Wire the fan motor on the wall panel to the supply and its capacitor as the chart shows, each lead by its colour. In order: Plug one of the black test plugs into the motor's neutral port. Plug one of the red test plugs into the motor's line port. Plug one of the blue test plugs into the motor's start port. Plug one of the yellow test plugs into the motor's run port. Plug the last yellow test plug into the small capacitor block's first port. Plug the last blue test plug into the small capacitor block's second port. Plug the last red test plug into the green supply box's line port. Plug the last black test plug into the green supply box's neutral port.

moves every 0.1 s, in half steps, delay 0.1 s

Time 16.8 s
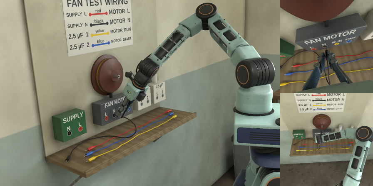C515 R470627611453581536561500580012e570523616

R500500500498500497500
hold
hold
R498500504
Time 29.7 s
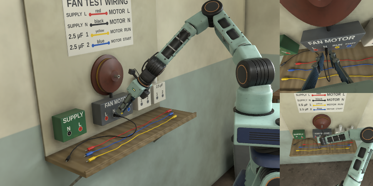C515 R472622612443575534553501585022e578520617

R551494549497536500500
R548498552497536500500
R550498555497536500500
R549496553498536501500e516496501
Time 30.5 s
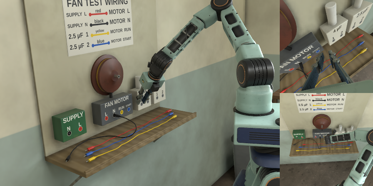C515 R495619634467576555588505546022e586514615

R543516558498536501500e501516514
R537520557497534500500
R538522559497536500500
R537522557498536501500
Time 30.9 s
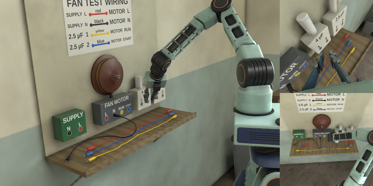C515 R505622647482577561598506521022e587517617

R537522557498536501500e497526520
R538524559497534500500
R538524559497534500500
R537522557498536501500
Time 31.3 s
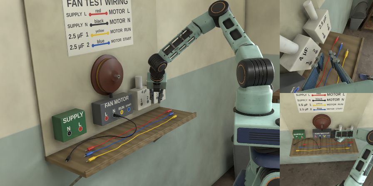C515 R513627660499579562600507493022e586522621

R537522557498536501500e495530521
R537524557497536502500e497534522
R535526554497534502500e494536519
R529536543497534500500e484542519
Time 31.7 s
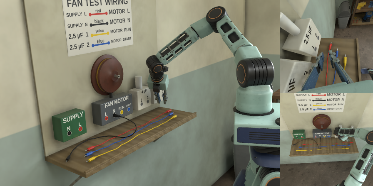C515 R522633673514580558594508466022e585529625

R521544532498532501500e476546518
R513540521500524500500e478540514
R507528512500516500500
R502514503
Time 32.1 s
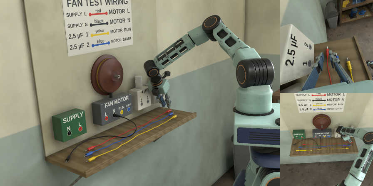C515 R527641681527581551583507445022e581538629

hold
R500500500
hold
hold
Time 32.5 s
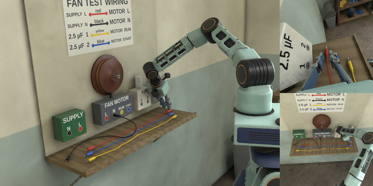C515 R527643681529581551581507442022e580540630

R502506503500502500500
R504512505500504503500
R504520509499504506500
R507522512499506506500
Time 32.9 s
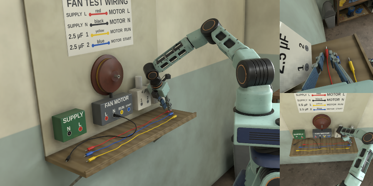C515 R527645682528582550580508441022e580541630

R508518511
R505514506500504503500
hold
hold
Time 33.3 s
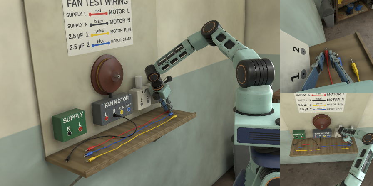C515 R529648684528583548578510438022e580543631

R500504500500500500478
hold
hold
hold
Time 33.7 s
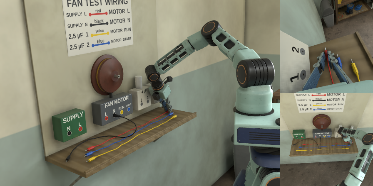C515 R529648684528583548578510438012e580543631

hold
hold
hold
hold
R495488496500494500500
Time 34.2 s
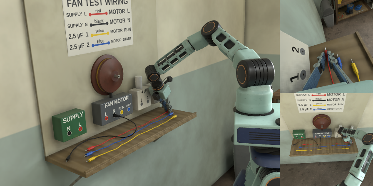C515 R529648684528583549578510438011e580543631

R489474488500486500500
R481458471500478500500e514466489
R474450455500472497500e517458485
R465456439499468496500e507456480
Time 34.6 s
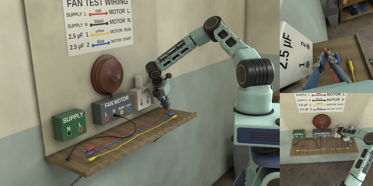C515 R526642679522583552585510448011e583538630

R458464426499464496500e501458477
R455468419500464497500e496462478
R456470420499464498500e496464478
R455470419498464497500e496466478
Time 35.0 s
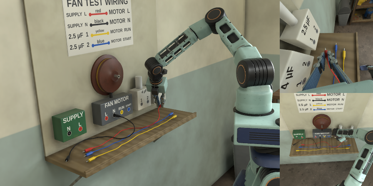C515 R517634663509582557596508473011e583529625

R455470419499464496500e493470478
R455470419500464497500e493470478
R456470420499464498500e495472479
R456468420499464498500e495474479
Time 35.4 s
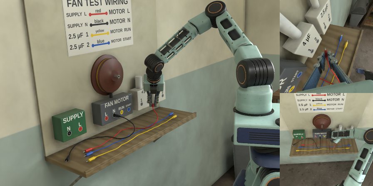C515 R507627645495582557600506501011e582522620

R455470419499464498500e493478480
R454474420500464497500e489484481
R450480422499462496500e484490485
R441488424499462496500e476496488
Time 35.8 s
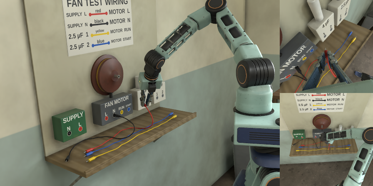C515 R496621627480582554596504529011e580517615

R438496426499464498500e470504493
R437500427499464498500e468510497
R437502427499462498500e465514496
R436504430499462498500e463518497
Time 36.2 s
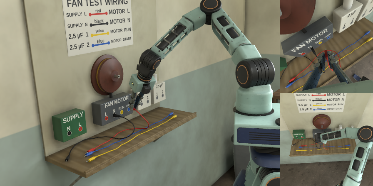C515 R483620611468583546584502555011e573517613

R434510437499464498500e460522500
R431524454499466498500e459534505
R435536476499470498500e461542511
R450532497500482500500e473536510
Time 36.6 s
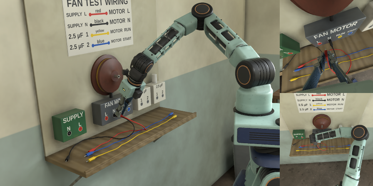C515 R468624599459584536567500575011e564523613

R470522510
R486510511500498503500
hold
hold
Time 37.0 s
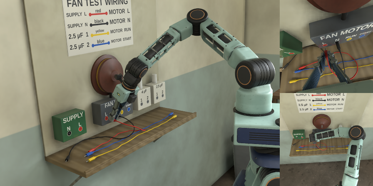C515 R462628600457584534562500578011e559529614

hold
R498500501
R496500505
R495500506
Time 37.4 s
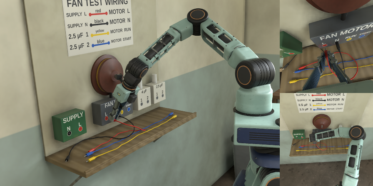C515 R462628600456583534562501578011e559529615

R493500508499502498500
R493500508
R490500507500500500500
R490500507
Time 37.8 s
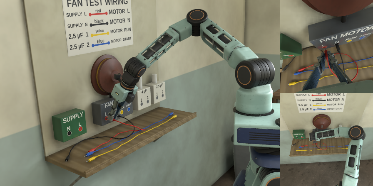C515 R460628602458584534563500578011e559529615

R492500509
R492500509
R490500510
R488500511
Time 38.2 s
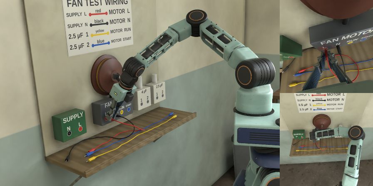C515 R458627603457584533562501578011e558530615

R488500511
R485502513
R485502516
R485502516
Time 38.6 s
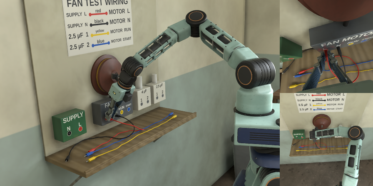C515 R457627604458584533563500578011e558531615

R482500516
R497502502500500500500
R498502501502500503500
hold
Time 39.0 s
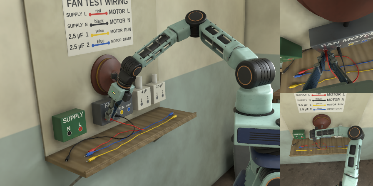C515 R457628604458585533563500578011e557531615

hold
hold
R498500504500500500500
hold
R500500503501500502500
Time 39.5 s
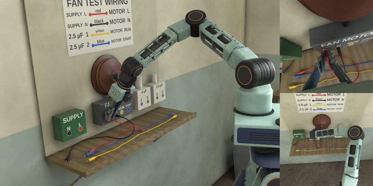C515 R457628604458584533562500578011e558530614

R503500500
hold
hold
hold
R502500499500502500514
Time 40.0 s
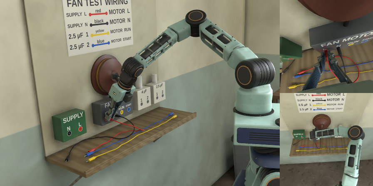C515 R457628604457584534562501578011e558530615

R502500499500502500510
R502500499
hold
R503496498
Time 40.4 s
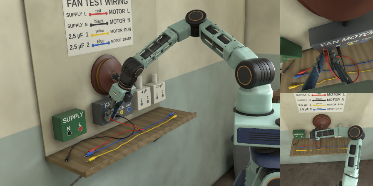C515 R458628604457584534563501578021e558530614

R511484492
R516472478500500500489
R508466450501500502500
R491470424504500502484e475482469
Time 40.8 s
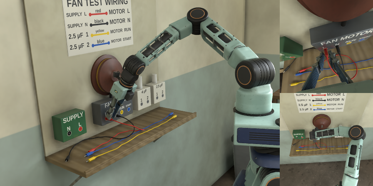C515 R460624602457584534563501578016e560527613

R475490409504500502500e447502462
R465514409502502503500e431518457
R465540419504502505500e426532457
R470558425504500505500e428544459
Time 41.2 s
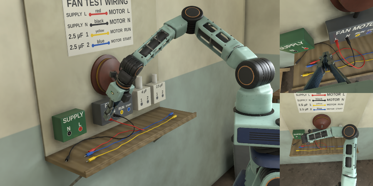C515 R455622583456582536563500577000e549526605

R469570434504500505500e429554461
R469570448504502505500e437556465
R476558478
R484540502
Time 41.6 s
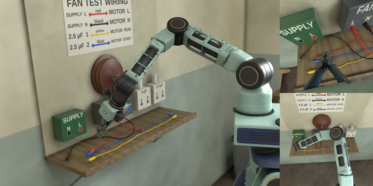C515 R448636569453579539564500577000e534538596

R492520509500498503500
hold
R503500500500500500500
hold
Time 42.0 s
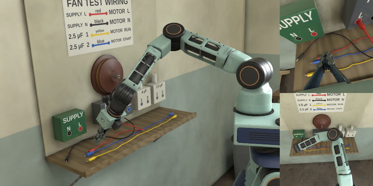C515 R446642569452579539564500577000e531541595

hold
R497508502
R495516504
R497524500
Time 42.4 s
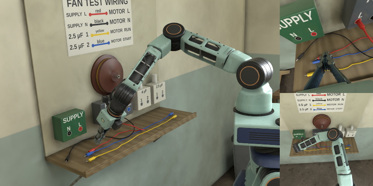C515 R446642569453579539564500577000e531542595

R502528496498498501500
R508524494
R511518492
R517508485
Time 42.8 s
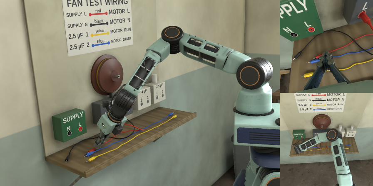C515 R446648569452579539564501577000e530545595

R521500482
R515480487500496497500e509488506
R502464496500492497500e518476511
R497470500499480498500e525474517
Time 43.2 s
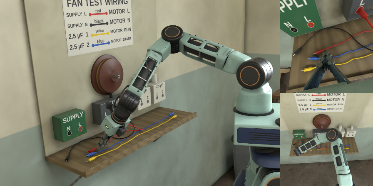C515 R449647566452579538563501578000e530544595

R496488498500468500500e527482527
R495496496500464500500e529486529
R494496495500462497500
R496496495500462497500
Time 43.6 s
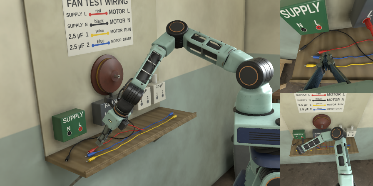C515 R449643566445579528545500589000e536539600

R496496495499464498500
R496498495499462498500
R496498495499462498500
R496498495499462498500
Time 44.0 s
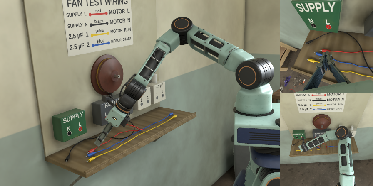C515 R448642564441580511518499598000e542536605

R496498495500462497514
R498500494500462497507
R498500494499464498509
R496502495499464498500
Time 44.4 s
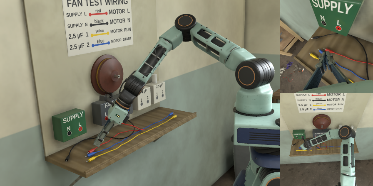C515 R447642563442581494489499599005e546533607

R495502494500462497506e504500505
R495502494500462497500e508534531
R496504495499462498504
R498502494499462498500
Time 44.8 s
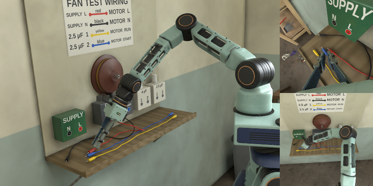C515 R446642562447582478462499592011e547535610

R498500494500460500504
R497502492500460500500
R498502494499462498500
R498502494499468498500
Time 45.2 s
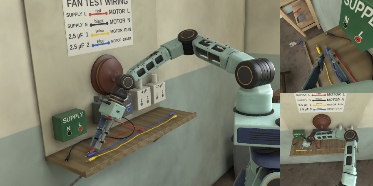C515 R445642561456582464437500578020e550553620

R498502497500476500500
hold
R499500498500496500505
hold
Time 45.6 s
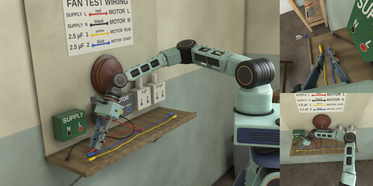C515 R445643560463582457424501566020e549562621

hold
R500500500501500502497
hold
hold
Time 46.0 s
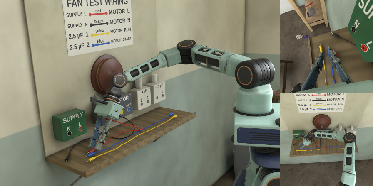C515 R445643560464583457424500565024e549562621

hold
R503506510500508500500
R506510518500516500500e513490508
R506512515
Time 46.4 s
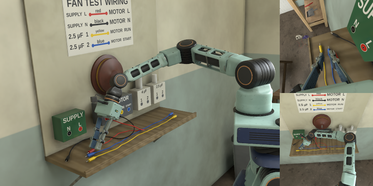C515 R445643561463583458425500567022e549561622

R503512510501504502503
R502516506501502502503
R501516502500500500500
R500514500500500500496
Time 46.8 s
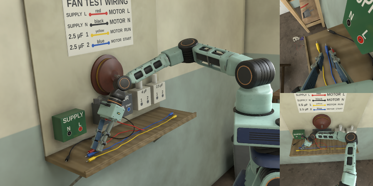C515 R446646563460582460429499571025e551561623

R498512501
R497506502
R492502506
R489502506
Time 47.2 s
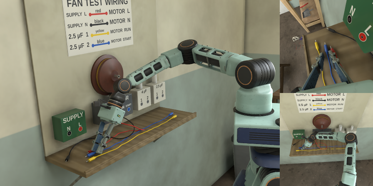C515 R446648564460582460429499571021e550562623

R489502506
R492500503
R497500500
R500500493
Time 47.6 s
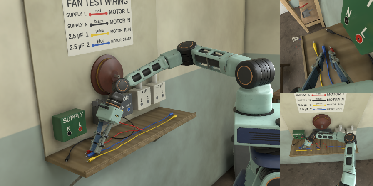C515 R444649565460582460429499571021e549563622

R498500487
R493500483
R488502484
R488504487
